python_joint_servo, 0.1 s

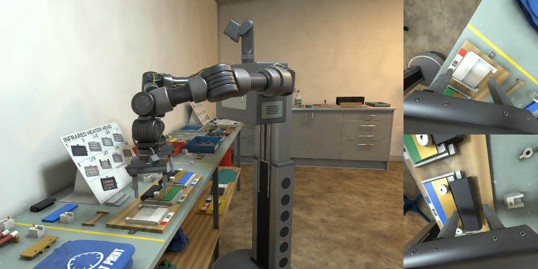R joints 93 6 -120 92 -54 11 -54, 473 -44 63, -15 12 -98, 75 -63 -19, 55. L joints 92 23 -112 60 -73 13 21, 641 295 109, 0 0 -100, 96 -29 0, 80. Torso joints 827. Base. Camera 869 1148 461, -43 -88 -18, -90 44 -2
right.servo_j([1.627, 0.113, -2.094, 1.611, -0.940, 0.192, -0.938])
right.gripper.move(0.055)
left.servo_j([1.612, 0.405, -1.959, 1.045, -1.267, 0.220, 0.368])
left.gripper.move(0.080)
torso.move(0.827)
base.move(0.000, 0.000, 0.000)

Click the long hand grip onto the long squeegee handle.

right.servo_j([1.621, 0.111, -2.097, 1.604, -0.937, 0.189, -0.942])
